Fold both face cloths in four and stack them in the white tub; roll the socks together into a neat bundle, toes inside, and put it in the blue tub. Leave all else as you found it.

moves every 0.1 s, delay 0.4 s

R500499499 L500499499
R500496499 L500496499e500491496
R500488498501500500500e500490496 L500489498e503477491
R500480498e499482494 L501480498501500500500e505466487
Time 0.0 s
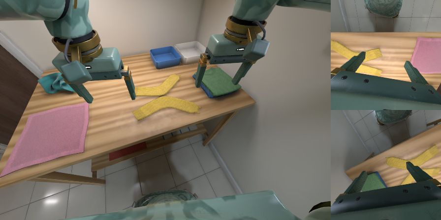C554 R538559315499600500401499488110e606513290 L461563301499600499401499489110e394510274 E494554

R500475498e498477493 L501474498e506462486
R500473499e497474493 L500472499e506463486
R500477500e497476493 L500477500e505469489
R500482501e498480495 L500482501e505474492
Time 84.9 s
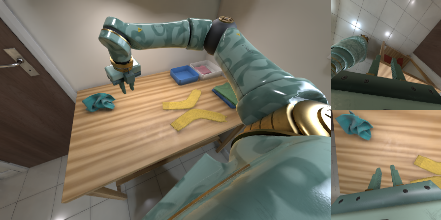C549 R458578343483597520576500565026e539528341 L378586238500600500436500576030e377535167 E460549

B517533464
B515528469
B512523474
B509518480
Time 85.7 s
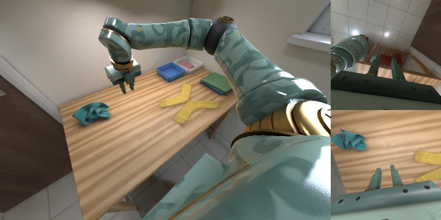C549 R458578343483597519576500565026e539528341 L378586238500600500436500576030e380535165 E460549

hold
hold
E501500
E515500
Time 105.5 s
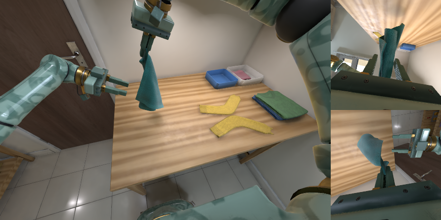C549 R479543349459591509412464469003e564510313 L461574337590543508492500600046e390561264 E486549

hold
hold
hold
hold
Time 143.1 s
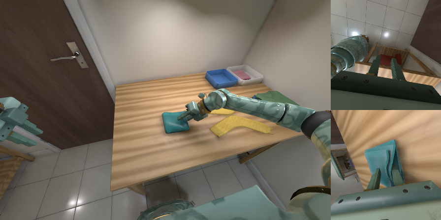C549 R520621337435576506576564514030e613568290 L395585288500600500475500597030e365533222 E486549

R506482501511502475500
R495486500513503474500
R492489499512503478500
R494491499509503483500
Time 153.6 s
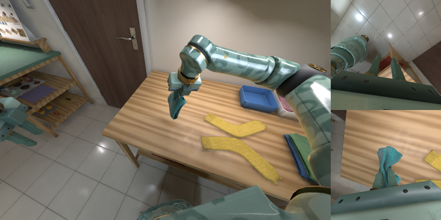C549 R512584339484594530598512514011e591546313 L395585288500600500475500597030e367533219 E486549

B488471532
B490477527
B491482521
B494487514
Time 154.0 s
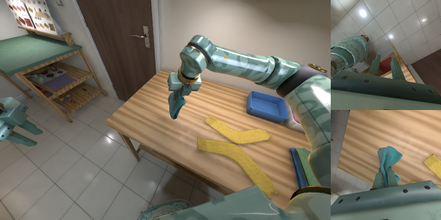C549 R512584339484594530598512514010e591546313 L395585288500600500475500597030e366533220 E486549

B497493508
hold
hold
hold
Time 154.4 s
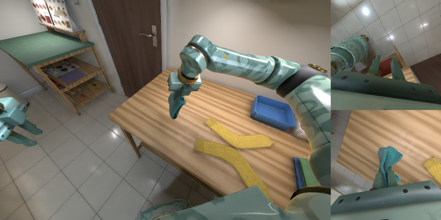C549 R512584339484594530598512514010e591546312 L395585288500600500475500597030e365533221 E486549

hold
hold
hold
hold
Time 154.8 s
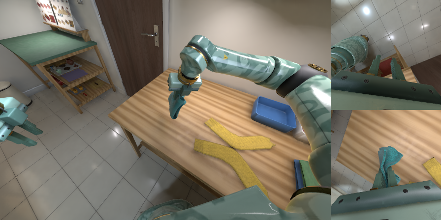C549 R512584339484594529598512514010e591546312 L395585288500600500475500597030e365533222 E486549

E497500
E479500
E450500
E422500
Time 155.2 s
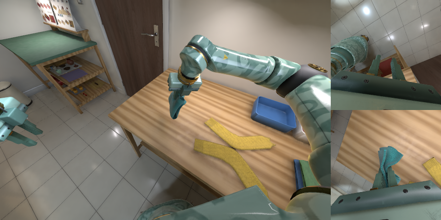C549 R512584339484594530598512514010e591546312 L395585288500600500475500597030e365533222 E486549

E410500
E420500
E449500
hold
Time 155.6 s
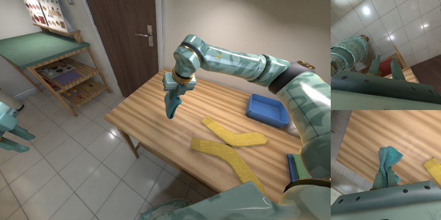C549 R498584340481594527596512526010e580546322 L389585275500600500464500593030e366533206 E479549

hold
hold
hold
hold
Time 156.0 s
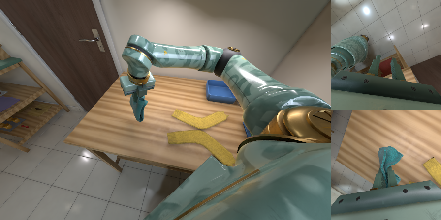C549 R464584334473594520583512554010e547546342 L379585239500600500437500577030e380533166 E461549

hold
hold
hold
R514499504500501500500
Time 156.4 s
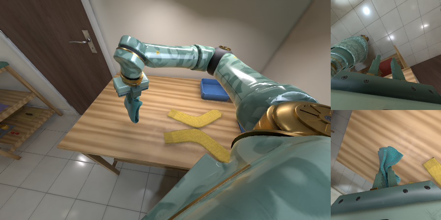C549 R462584333473594520582512555010e545546343 L379585237500600500435500576030e381533164 E460549

R528499510500503499500
R542499514500505498500
R551499517500506497500
R555498519500506497500
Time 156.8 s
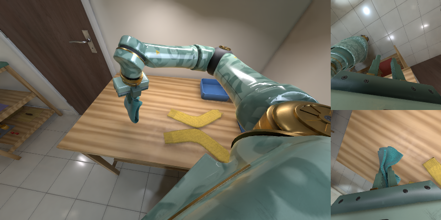C549 R463584334473594520582512555010e548546343 L379585237500600500435500576030e381533164 E460549

R558498520500507497500
R559499520501507497500
R559499520501507497500
R559499520500508496500
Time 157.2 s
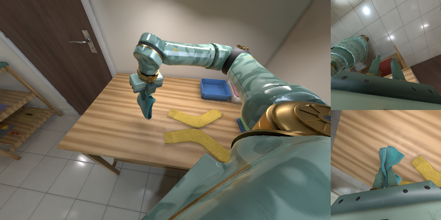C549 R479584339476595522586510550010e562545342 L379585237500600500435500576030e381533164 E460549

R558498520500508496500
R558498520500508497500
R559499520500508497500
R559499520501508497500
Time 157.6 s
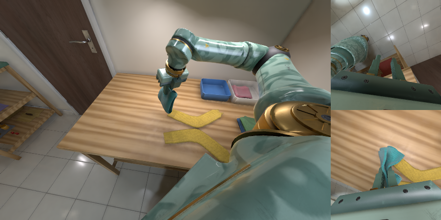C549 R507583349482595525591507540010e590542331 L379585237500600500435500576030e381533164 E460549

R558498520501508497500
R558498520500508497500e521495472
R558498520500508496500
R558499520501508496500
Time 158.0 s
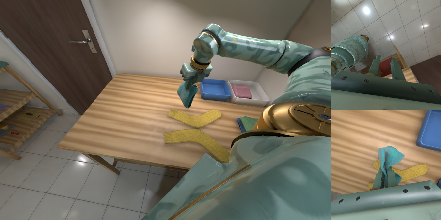C549 R532583358489596526595503530010e607538316 L379585237500600500435500576030e381533164 E460549

R558499520501508497500
R558498520501508497500
R558498520501508497500e506498488
R558499520501508497500e504500492
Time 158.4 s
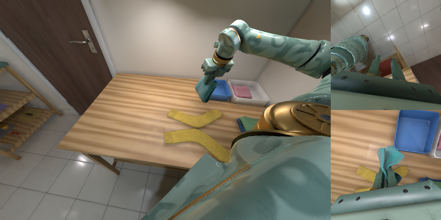C549 R557583367496596527598499519010e615535304 L379585237500600500435500576030e381533164 E460549

R558499520500508496500e502499495
R558498519500508496500e500499499
R558498520501508496500e498500504
R558498520501508496500e496500508
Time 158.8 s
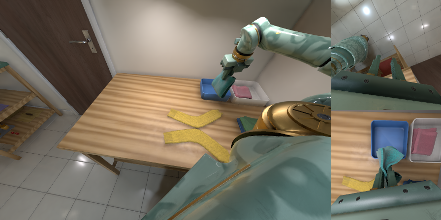C549 R579582375502596528599495509010e618534299 L379585237500600500435500576030e381533164 E460549

R557498520501508497500e494501513
R553498520501508497500e492503515
R549498518501507496500
R539499514501506497500
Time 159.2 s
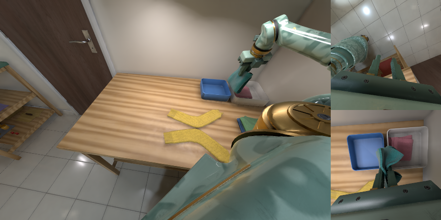C549 R608582385510596528600491497010e617534300 L379585237500600500435500576030e381533164 E460549

R527499511501504498500
R513499506
R503499502500501499500
R500499501500501499500
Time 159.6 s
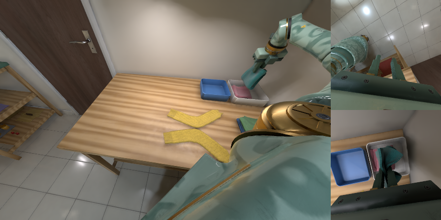C549 R630582393515595527598488487010e613535307 L379586237500600500435500576030e380533164 E460549

hold
R499500500
hold
R500499500500501500500
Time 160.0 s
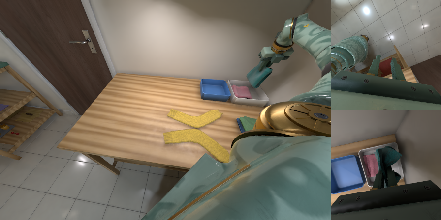C549 R635582395517595527598487485010e612536309 L379586237500600500435500576030e380533164 E460549

hold
R500500500500501499500
hold
hold
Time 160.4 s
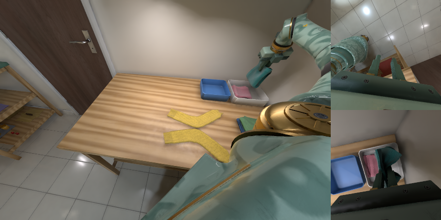C549 R635582395518595527598486484010e612536309 L379586237500600500435500576030e380533164 E460549

hold
R500499499500501500500
hold
hold
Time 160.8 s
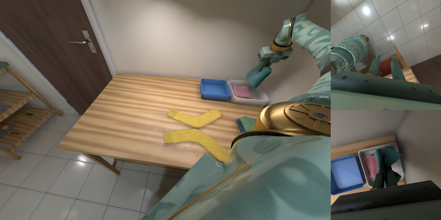C549 R635582395518595527598486484010e612536309 L379586237500600500435500576030e381533164 E460549

hold
hold
hold
hold
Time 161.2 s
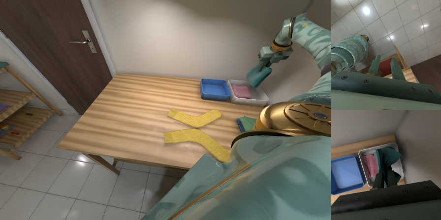C549 R635582395518595527598486484010e612536309 L379586237500600500435500576030e381533164 E460549

hold
hold
hold
hold
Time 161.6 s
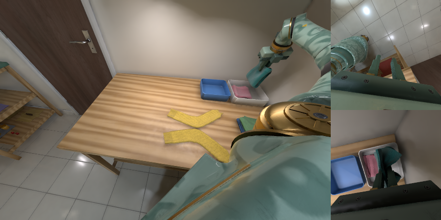C549 R635582395518595527598486484010e612536309 L379586237500600500435500576030e381533164 E460549

hold
hold
hold
hold
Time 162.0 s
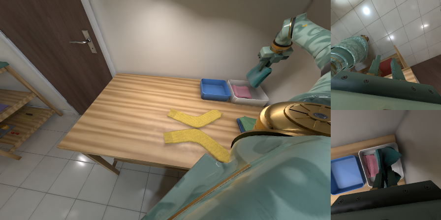C549 R635582395518595527598486484010e612536309 L379586237500600500435500576030e381533164 E460549

hold
hold
hold
hold
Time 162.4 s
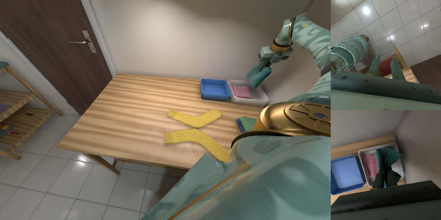C549 R635582395518595527598486484010e612536309 L379586237500600500435500576030e381533164 E460549

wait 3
R507512499
R514525499
R520534498500500500500
R521539498500499499500
R514540498500499495500
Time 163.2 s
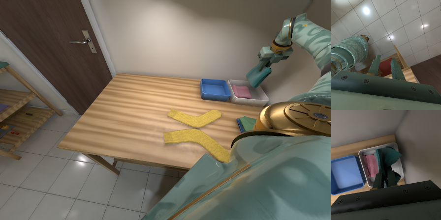C549 R636584395518595526598486484010e612536309 L379586237500600500435500576030e381533164 E460549

R504536499499499491500
R491530501499500488500
R481525503498500485500
R477520503498500485500
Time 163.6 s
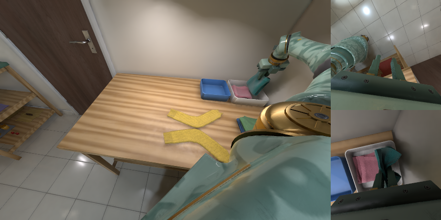C549 R643600394520594527597483485010e610539311 L379586237500600500435500576030e380533164 E460549

R478515503498500487500
R479512503499500489500
R481510503499500492500
R489506501499500495500
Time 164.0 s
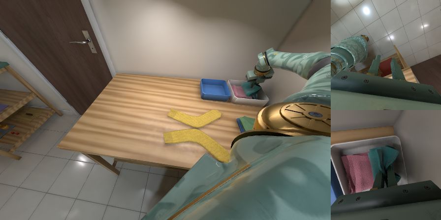C549 R637612395538589524592464486010e609540314 L379586237500600500435500576030e381533164 E460549

R497501500
hold
hold
R500500500
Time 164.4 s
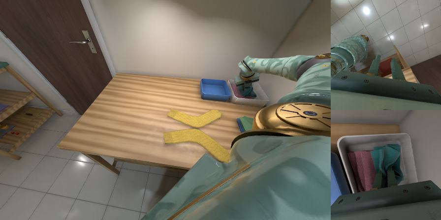C549 R630616396549584523587453486010e606542317 L379586237500600500435500576030e381533164 E460549

R499500500
R494501500500500501500
R490501501500500502500
R488502501
R489502501499499501500
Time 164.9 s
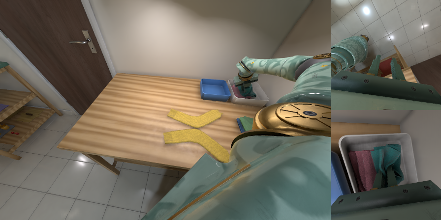C549 R629616397549584523587453486010e606542317 L379586237500600500435500576030e381533164 E460549

R494501500
R498500500500500501500
hold
hold
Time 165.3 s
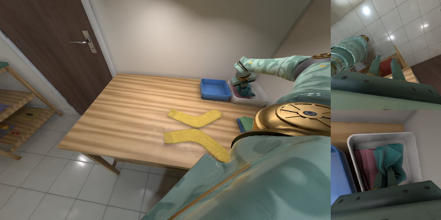C549 R625617397548585523588454487010e605542318 L379586237500600500435500576030e381533164 E460549

hold
R499499500
R493499501500500498500
R487499502500500496500
R489499502
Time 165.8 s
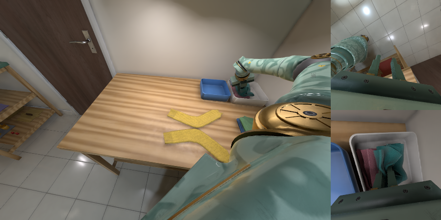C549 R624617397547585523588455487010e605542318 L379586237500600500435500576030e381533164 E460549

hold
hold
hold
hold
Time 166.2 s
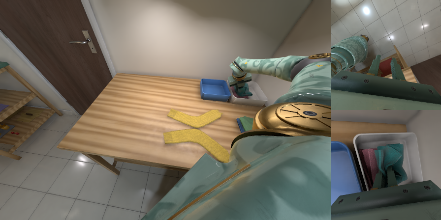C549 R620617398550584523587452487010e604543319 L379586237500600500435500576030e381533164 E460549

hold
R501494499498499493500
R501489499497499486500
R500487500498500484500
R499487500498500485500
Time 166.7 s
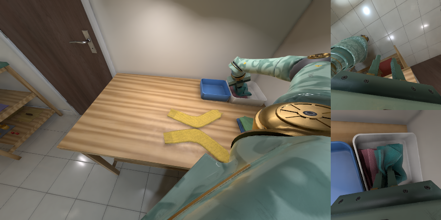C549 R620617398550584523587452487010e604543319 L379586237500600500435500576030e381533164 E460549

R499491500499500491500
hold
R501499500500500499500
hold
